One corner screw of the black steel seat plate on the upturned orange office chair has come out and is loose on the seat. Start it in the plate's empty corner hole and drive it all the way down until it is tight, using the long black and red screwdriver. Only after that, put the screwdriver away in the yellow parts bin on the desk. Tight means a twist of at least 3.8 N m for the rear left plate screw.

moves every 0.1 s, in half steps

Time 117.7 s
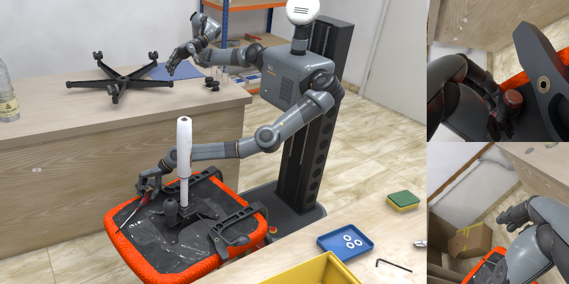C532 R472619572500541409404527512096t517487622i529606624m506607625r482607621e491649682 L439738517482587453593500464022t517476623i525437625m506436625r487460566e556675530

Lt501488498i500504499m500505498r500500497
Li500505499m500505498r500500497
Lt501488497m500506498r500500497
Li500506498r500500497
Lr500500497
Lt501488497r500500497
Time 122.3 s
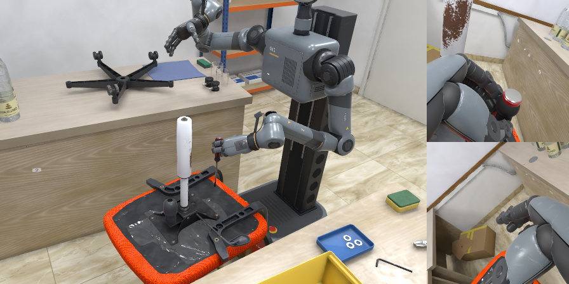C532 R473599572500541409404527512096t517487622i529606624m506607625r482607621e491629682 L511681525450554567581501559020t517474623i525437625m506436625r486457556e630684544

L511554491506494503500e519500528
L504536496e509500511
hold
hold
hold
hold
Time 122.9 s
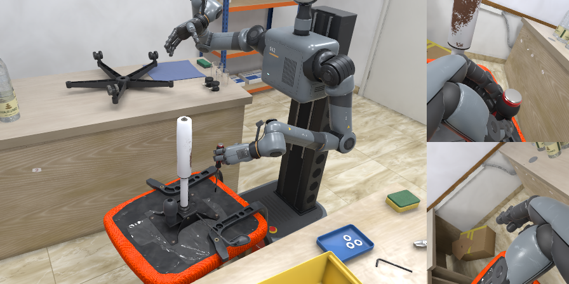C532 R473600572500541409404527512096t517487622i529606624m506607625r482607621e491629682 L512688525449553567580501560020t517474623i525437625m506436625r486457556e633684548

L500504500
L500510500t502486497i500507498
L500512500502500500500
L500510500
L500506500
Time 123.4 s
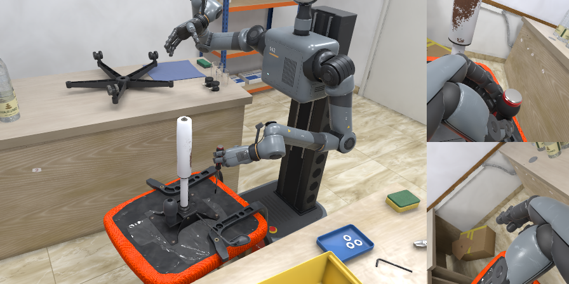C532 R473600572500541409404527512096t517487622i529606624m506607625r482607621e491629682 L512690525449553568580501560021t517474624i525437625m506436625r486457556e633684548

hold
hold
L502504500t501487497i500506498m500507497
L500508500
hold
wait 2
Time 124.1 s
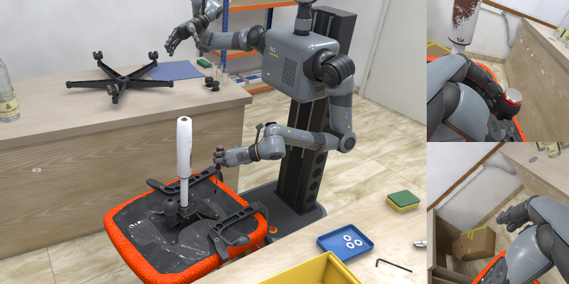C532 R473599573500541409404527512096t517487622i529606623m506607625r482607621e491629682 L512690525448552568580501560021t518474624i525437625m506437624r486457556e633684549

L502504500491500491500
L502504500480500484500
L500502502474500481500
L498502502474500479500
L498502504472500479500
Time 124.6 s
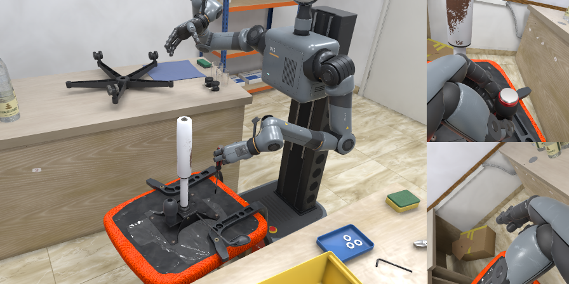C532 R473599573500541409404527512096t517487622i529606623m506607625r482607621e491629682 L512690525455566560580501560020t518474624i525437624m506437624r486457556e631684546

L498502504469500476500
L498502504469500476500
L496502504469500476500
L493502507469500476500t499487497m500505498
L493502509469500476500
